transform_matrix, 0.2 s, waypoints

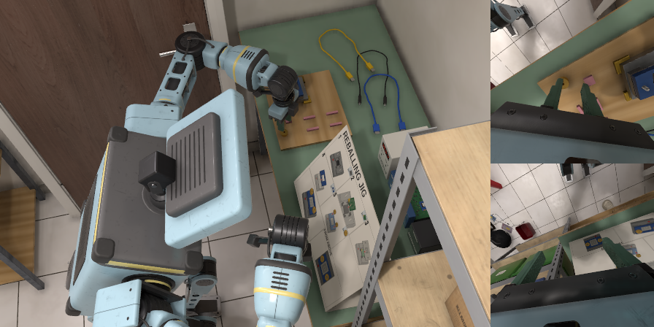R 409 -140 1098, 0 0 -100, 0 100 0, 110. L 417 436 901, 0 0 -100, 54 84 0, 35. Base. Camera 397 -621 2363, -6 53 -85, 100 -2 -9
right matrix: -1.000 0.000 0.000 0.409 0.000 1.000 0.000 -0.140 0.000 0.000 -1.000 1.098; gripper: 0.110
left matrix: -0.839 0.544 0.001 0.417 0.544 0.839 0.001 0.436 0.000 0.001 -1.000 0.901; gripper: 0.035
base: 0.000 0.000 0.000

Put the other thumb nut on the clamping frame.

right matrix: -1.000 0.000 0.000 0.409 0.000 1.000 0.001 -0.140 0.000 0.001 -1.000 1.098
left matrix: -0.926 0.377 0.001 0.415 0.377 0.926 0.001 0.419 -0.001 0.002 -1.000 0.898
